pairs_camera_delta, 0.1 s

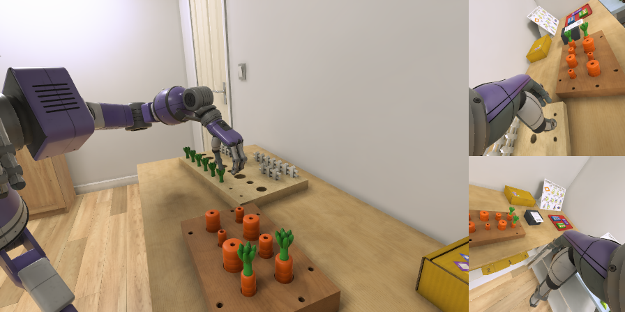R -309 23 321, 5 94 32, 84 13 -53, 96, tips 15 -12 123, 21 106 124, 4 106 125, -13 107 122. L -18 34 725, 6 95 32, -81 -14 57, 36, tips 15 -21 124, 24 -72 125, 6 -72 125, -10 -40 66. Base. Camera 391, -5 -94 -32

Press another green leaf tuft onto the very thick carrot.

R: position x=+0 y=+0 z=+0 | L: position x=-16 y=-9 z=+58 rotation rx=+0.3 ry=-3.7 rz=-1.1 grip=+1 thumb thumb_x=+0 thumb_y=+0 thumb_z=+0 index index_x=+0 index_y=+1 index_z=+0 middle middle_x=+0 middle_y=+0 middle_z=+0 ring ring_x=+0 ring_y=+0 ring_z=+0 | base forward=+0 left=+0 turn_left=+0.0
